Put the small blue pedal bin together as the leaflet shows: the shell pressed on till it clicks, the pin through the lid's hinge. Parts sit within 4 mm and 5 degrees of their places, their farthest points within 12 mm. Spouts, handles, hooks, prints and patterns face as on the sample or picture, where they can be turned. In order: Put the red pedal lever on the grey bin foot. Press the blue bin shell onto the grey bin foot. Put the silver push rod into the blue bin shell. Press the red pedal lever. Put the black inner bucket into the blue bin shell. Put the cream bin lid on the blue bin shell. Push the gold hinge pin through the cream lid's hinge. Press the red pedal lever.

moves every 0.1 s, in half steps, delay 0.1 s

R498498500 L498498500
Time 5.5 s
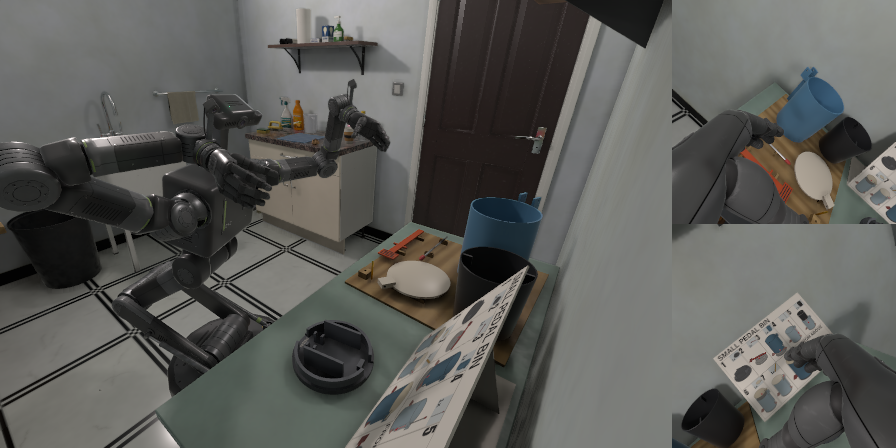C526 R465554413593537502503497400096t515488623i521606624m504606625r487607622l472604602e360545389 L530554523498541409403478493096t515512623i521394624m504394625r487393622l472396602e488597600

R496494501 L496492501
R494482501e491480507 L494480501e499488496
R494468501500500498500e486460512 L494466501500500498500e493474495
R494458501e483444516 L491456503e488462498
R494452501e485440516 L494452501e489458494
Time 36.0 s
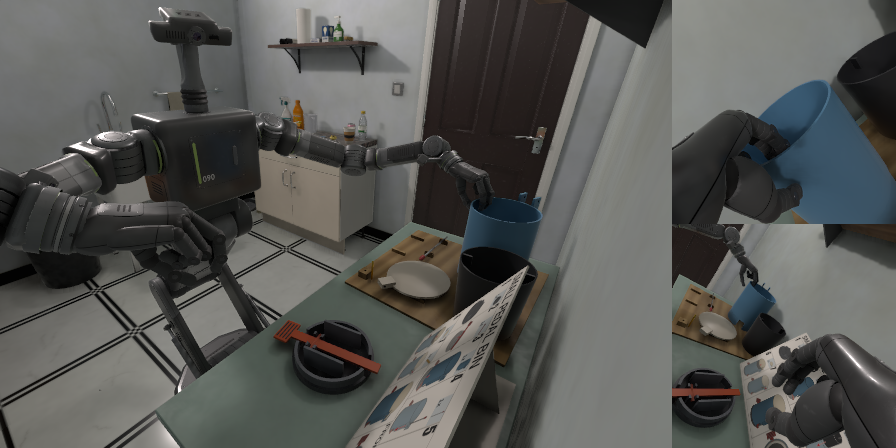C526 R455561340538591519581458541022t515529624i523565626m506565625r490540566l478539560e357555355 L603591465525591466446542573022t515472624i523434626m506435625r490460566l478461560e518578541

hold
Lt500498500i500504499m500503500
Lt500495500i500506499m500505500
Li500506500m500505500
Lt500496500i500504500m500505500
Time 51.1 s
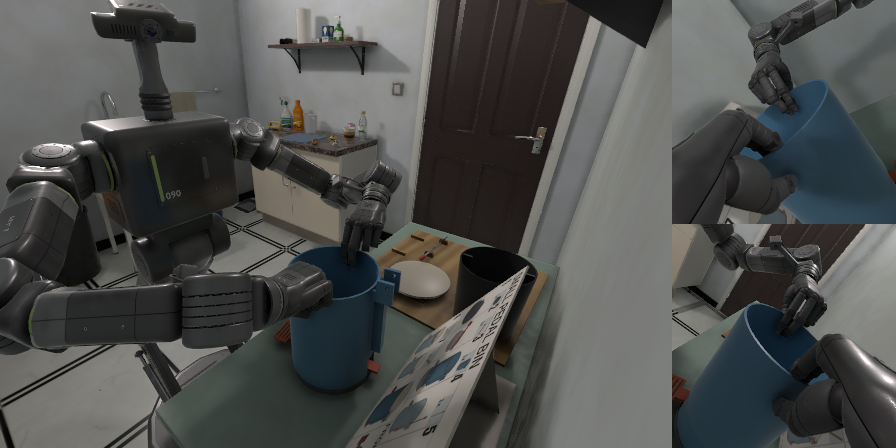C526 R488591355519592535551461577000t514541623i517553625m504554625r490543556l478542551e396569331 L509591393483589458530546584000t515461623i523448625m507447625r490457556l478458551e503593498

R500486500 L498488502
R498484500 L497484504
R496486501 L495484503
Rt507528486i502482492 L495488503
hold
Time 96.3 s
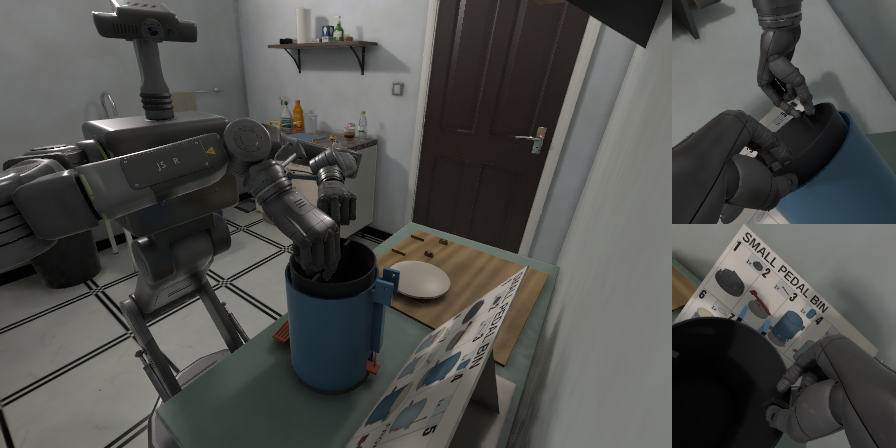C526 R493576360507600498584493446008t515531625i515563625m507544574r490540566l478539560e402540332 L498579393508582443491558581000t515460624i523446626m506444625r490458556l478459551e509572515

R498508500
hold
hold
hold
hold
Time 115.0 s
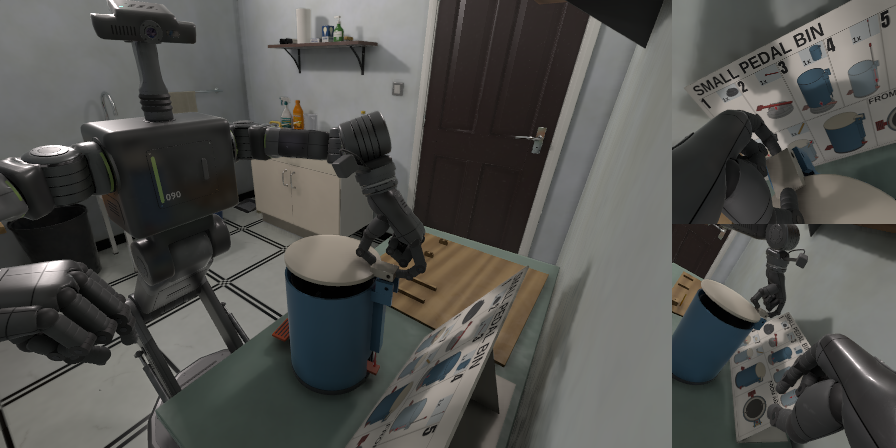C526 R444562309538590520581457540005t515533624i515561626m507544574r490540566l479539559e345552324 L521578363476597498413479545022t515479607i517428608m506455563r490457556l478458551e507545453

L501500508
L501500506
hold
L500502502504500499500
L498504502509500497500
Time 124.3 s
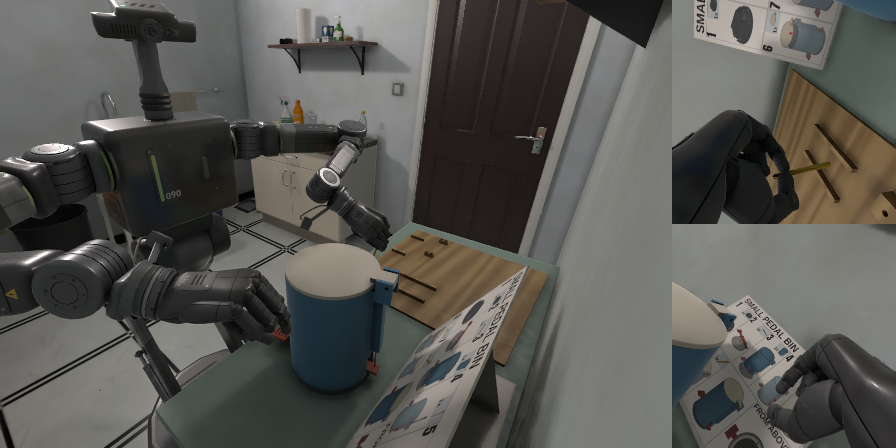C526 R481579331557582501582443502005t515533624i515561626m507544574r490540566l479539559e355555322 L530607434550582529442506581000t518464607i519448609m506457568r490459561l478460555e513552514

R548520528499520492500e552588514 L502480472485494516500
R555524533499522492500e563598524 L505478466481492519500
R553524533499522492500 L505474458476490523500
R532512517 L507472455476488524500
R507500505498504498500 L505472454476488524500
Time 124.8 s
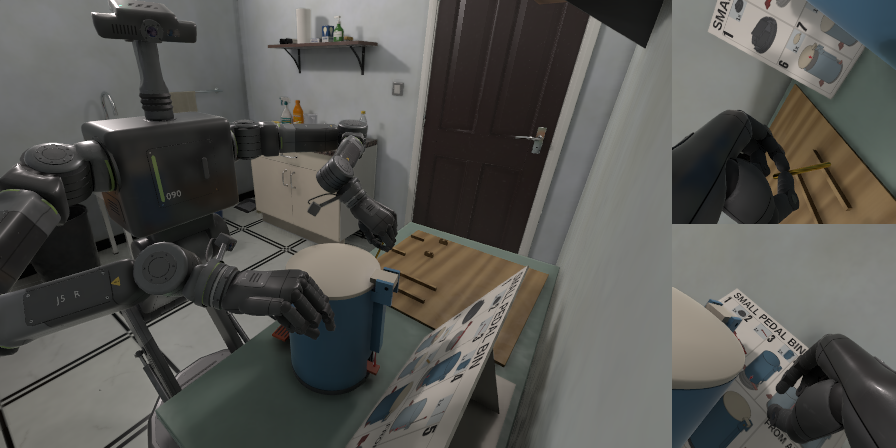C526 R495585339562578491577438488005t515533624i515561626m507544574r490540566l479539559e371577327 L531602423531594516435509575000t518464607i519448609m506457568r490459561l478460555e513550512

R496496499 L503472454474488522500
L503474456474488522500
L505476456474490524500
L507476455474490524500
L507476457474488522500e503498482
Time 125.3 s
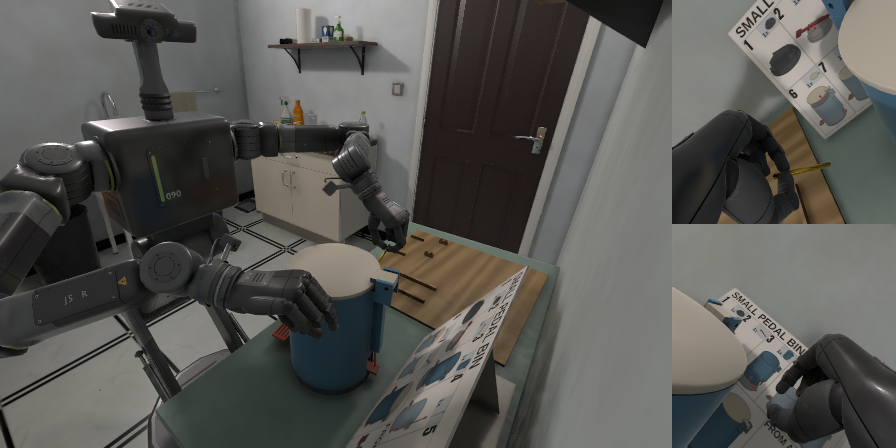C526 R495585339562578490577437488005t515533624i515561626m507544574r490540566l479539559e372578328 L532596410508600495425509565000t518464607i519448609m506457568r490459561l478460555e514551508

L505476458474488522500
L503476456474490522500
L503478456474490522500
L505476456472488522500
L505476456472488522500
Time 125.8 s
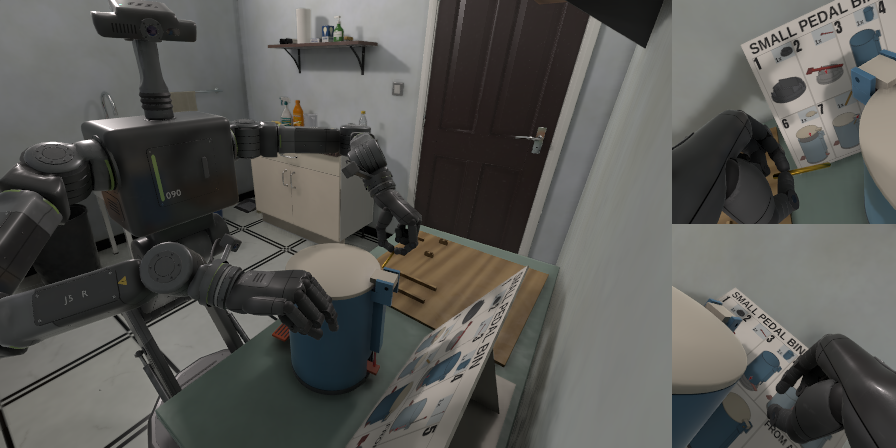C526 R496585339562578490577437488005t515533624i515561626m507544574r490540566l479539559e372578328 L533590396488595471417506555000t518464607i519448609m506457568r490459561l478460555e515552504

L505478456474488522500
L505478456474488520500
L503480458474490520500
L501482466477492517500e502506488
L501490482487494508500e501500492
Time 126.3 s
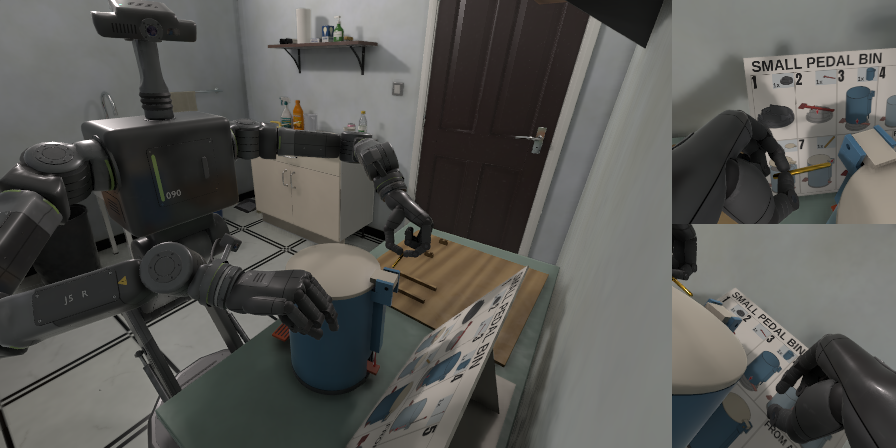C526 R496585339562578490577437488005t515533624i515561626m507544574r490540566l479539559e372578328 L534584383474581447411501545000t518464607i519448609m506457568r490459561l478460555e516555499

Le501502496
hold
L497498504
hold
hold
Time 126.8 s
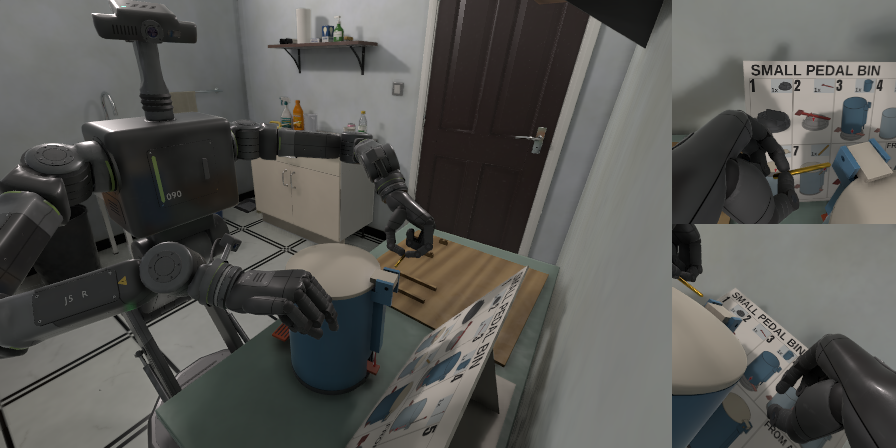C526 R496585339562578490577437488005t515533624i515561626m507544574r490540566l479539559e372578328 L534583382474578444410501543000t518464607i519448609m506457568r490459561l478460555e516556498

L496498501
R496498499
hold
hold
hold
L498498498502496500500
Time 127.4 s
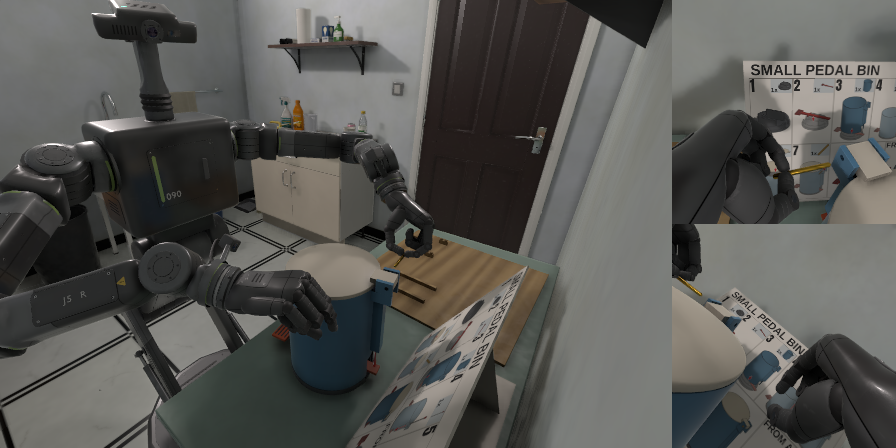C526 R495585339562578490577437488005t515533624i515561626m507544574r490540566l479539559e372578328 L534583382474579444410501543000t518464607i519448609m506457568r490459561l478460555e516556498

L497498495504492499500
L497498495507492497500
L497498495507492497500
hold
hold
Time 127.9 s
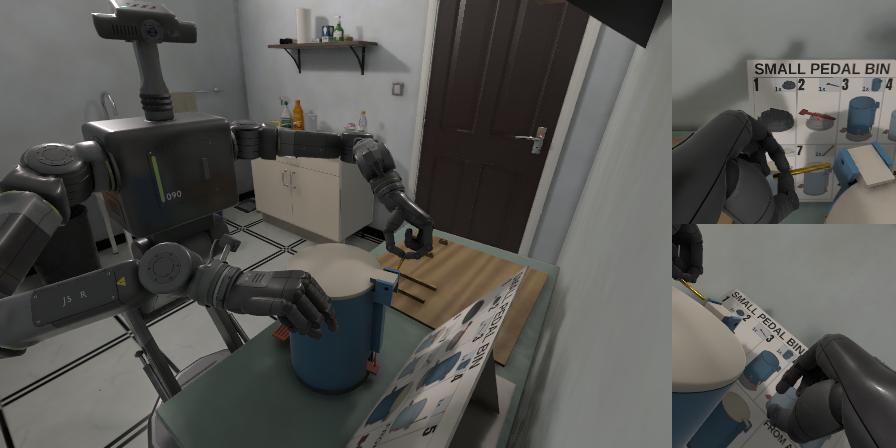C526 R495585339562578490577437488005t515533624i515561626m507544574r490540566l479539559e372578328 L534583380478581446407500537000t518464607i519448609m506457568r490459561l478460555e516555495

hold
L494498497
L491498492500498502500
L491498491
L493498491
L495498493
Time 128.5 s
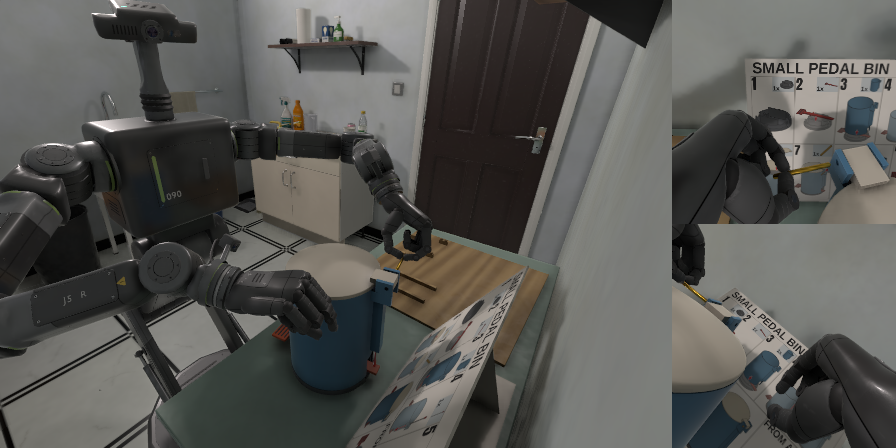C526 R495585339562578490577437488005t515533624i515561626m507544574r490540566l479539559e372578328 L533583379478581446407499536000t518464607i519448609m506457568r490459561l478460555e516555493

L497498495
L497498495
L495498493
L495498493
L495498495
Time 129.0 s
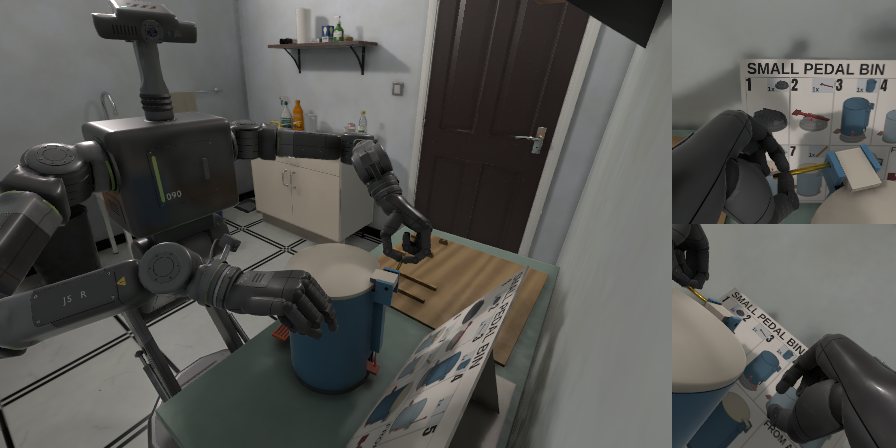C526 R495585339562578490577437488005t515533624i515561626m507544574r490540566l479539559e372578328 L532584377478581446407499536000t518464607i519448609m506457568r490459561l478460555e516555491

hold
hold
hold
L496496497
L495496495
L495498493
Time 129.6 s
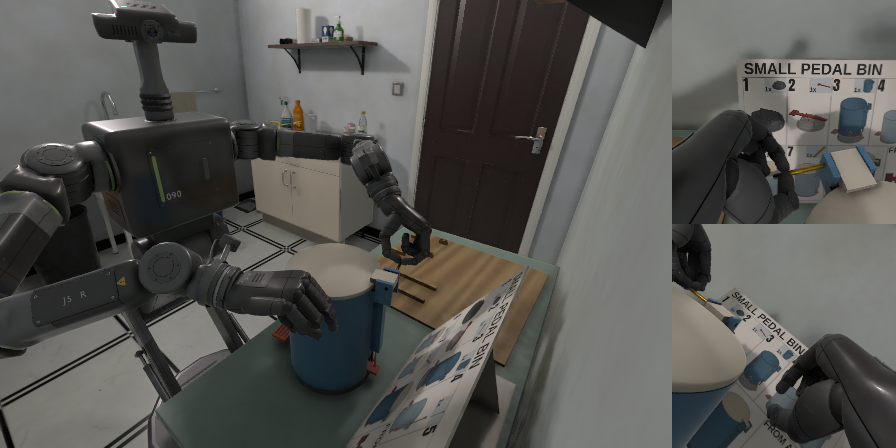C526 R495585339562578490577437488005t515533624i515561626m507544574r490540566l479539559e372578328 L531584376478581446407499536000t518464607i519448609m506457568r490459561l478460555e516555490

L493498491
L492498489
L492496487
L492496487
L492498489
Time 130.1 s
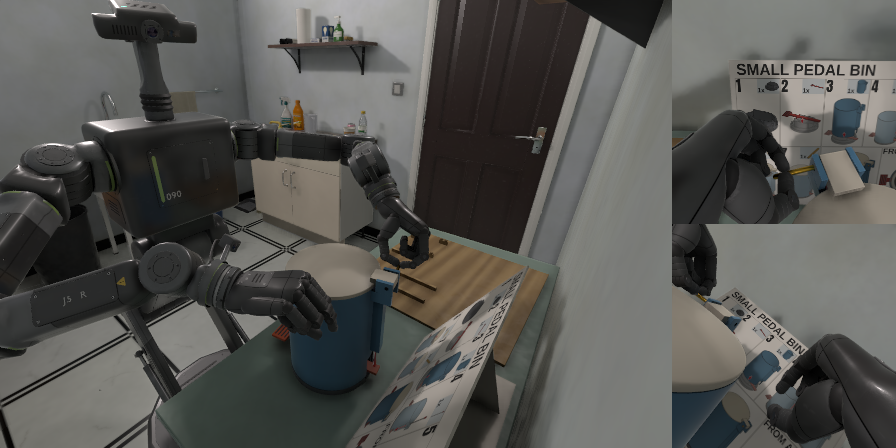C526 R495585339562578490577437488005t515533624i515561626m507544574r490540566l479539559e372578328 L530584373478581446407499536000t518464607i519448609m506457568r490459561l478460555e516555487

L492498489
L492498489
hold
hold
hold
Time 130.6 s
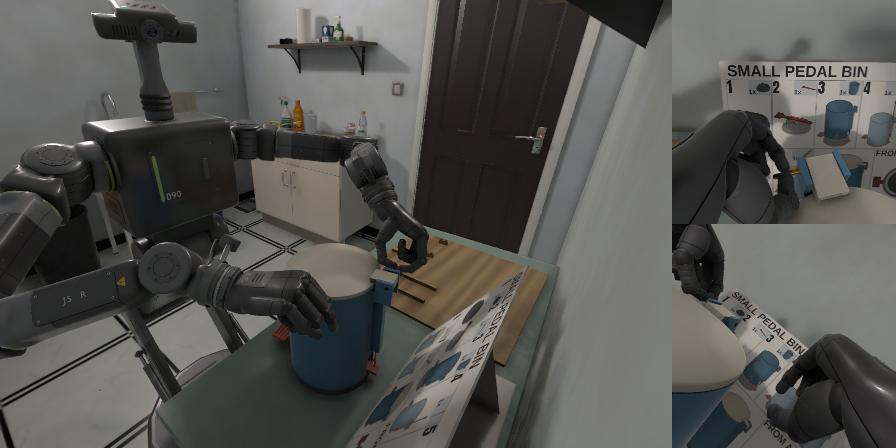C526 R495585339562578490577437488005t515533624i515561626m507544574r490540566l479539559e372578328 L528583369478581446407499536000t518464607i519448609m506457568r490459561l478460555e516556484

Lt500498499i500501499
Lt499500500i500501500
Lt500501500i500499500
Lt500502500i500498500
Lt501503500i500497500
Lt500504500i499496500
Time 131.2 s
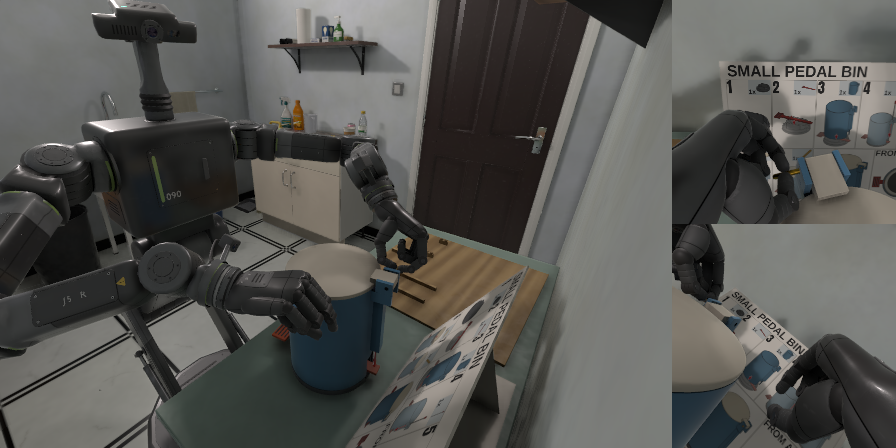C526 R495585339562578490577437488005t515533624i515561626m507544574r490540566l479539559e372578328 L528583369478581446407499536000t518464607i519447608m506457568r490459561l478460555e516556484

Lt500507501i499491500m500500502r500500502l500500502
Lt500504500m500500504r500501503l501501503
Lt499500499i499494499m500499503
Lm500500504r500500502l500501503
L503498509r500500502
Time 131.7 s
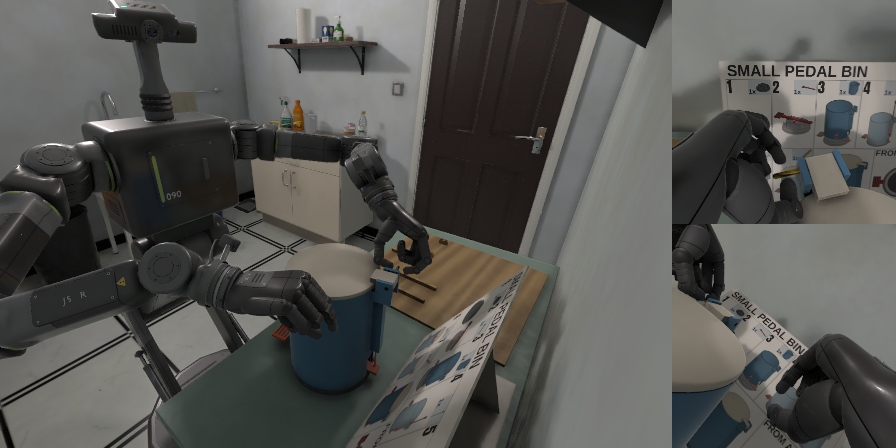C526 R495585339562578490577437488005t515533624i515561626m507544574r490540566l479539559e372578328 L528584369478581446407499536008t518470607i518438608m506456572r490460564l479460558e516556484

L509498522
L514498529
L518500527l501500500e500496522
L516502513e500494512
L515504496
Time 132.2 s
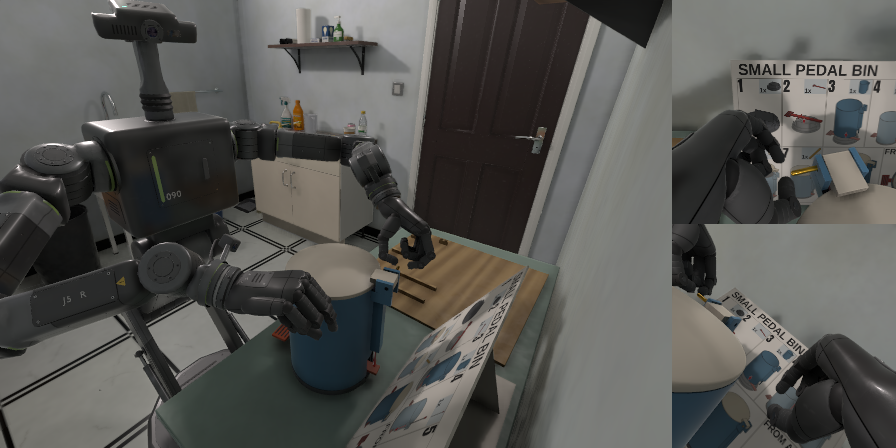C526 R495585339562578490577437488005t515533624i515561626m507544574r490540566l479539559e371578328 L531584374478581446407499536007t517469606i518437608m506457574r490460566l478461560e516555488

L506504487
L497500483
L492498485
L490496486
L490496486
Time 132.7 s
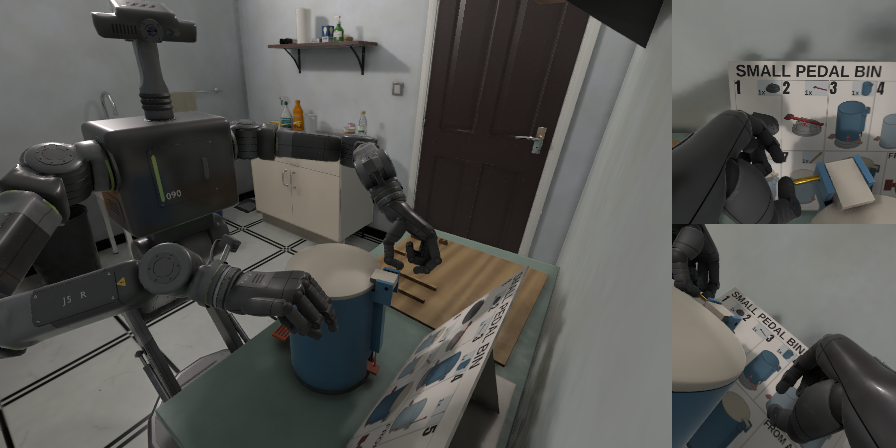C526 R495585339562578490577437488005t515533624i515561626m507544574r490540566l479539559e371578328 L533585371478581446407499536006t517468606i518437608m506457574r490460566l479461559e516555485

L490496484
L492498487
hold
L503498509
L508498524
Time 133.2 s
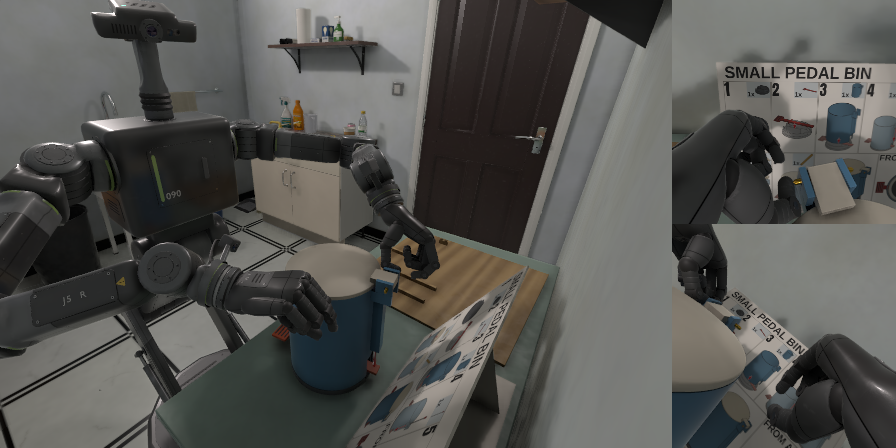C526 R495585339562578490577437488005t515533624i515561626m507544574r490540566l479539559e371578328 L531585367478581446407499536006t517468606i518437608m506457574r490460566l479461559e516556482

L513494532
L515486535
L513478532
L512474528
L509478522
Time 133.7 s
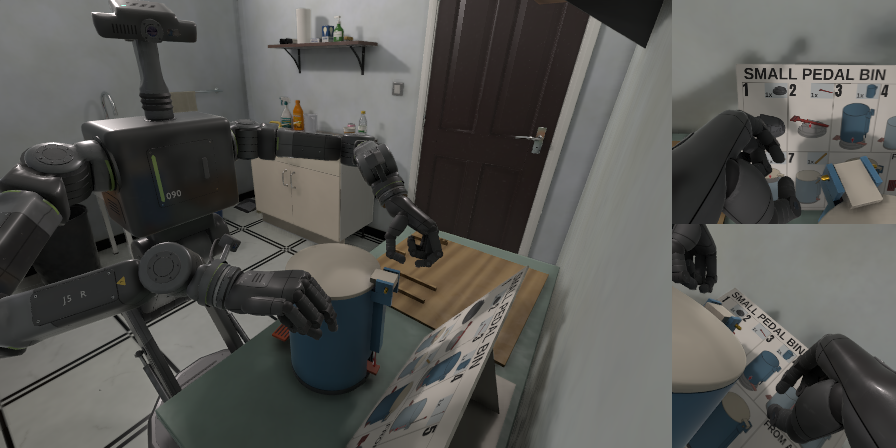C526 R495585339562578490577437488005t515533624i515561626m507544574r490540566l479539559e371578328 L534582375478581446407499536006t517468606i518437608m506457574r490460566l479461559e516555489

L502488511
hold
hold
hold
R497458504495494503500 L487478528t500507502i499495500e500486526
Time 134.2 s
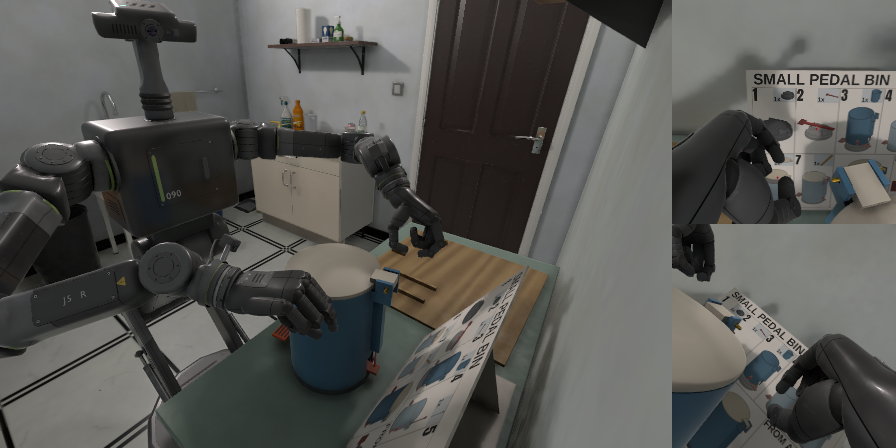C526 R495585339562578490577437488005t515533624i515561626m507544574r490540566l479539559e371578328 L536580378478581446407499536006t517468606i518437608m506457574r490460566l479461559e516554491

R495418505492486509500 L475460555t500511501i499489500e498478550
R490396511490484511500 L471450570t499514501i499486500e496478564
R486394514488482510500 L469452570t498510500i499490500
R481392515488480510500 L469452566500502500500
R479390517490482511500 L472454558t499502500
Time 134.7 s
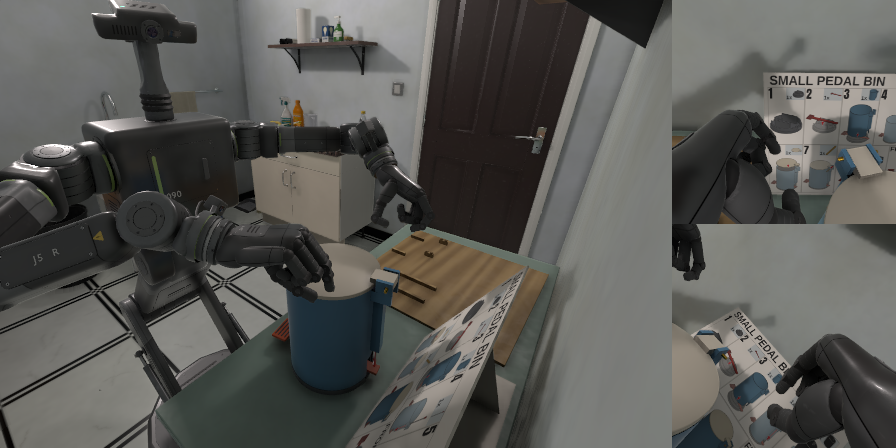C526 R494566340557581491582442501005t515532624i515561626m507544574r490540566l479539559e373561323 L530571391479581445407500536027t516482607i517423608m506457574r490460566l479461559e515549504

R476396521490482511500 L484474536t501501500
R474394524488482510500 L494490511
R471400530488482510500 L498498500
R467410539489482508500
R458442560489482506500e497456506
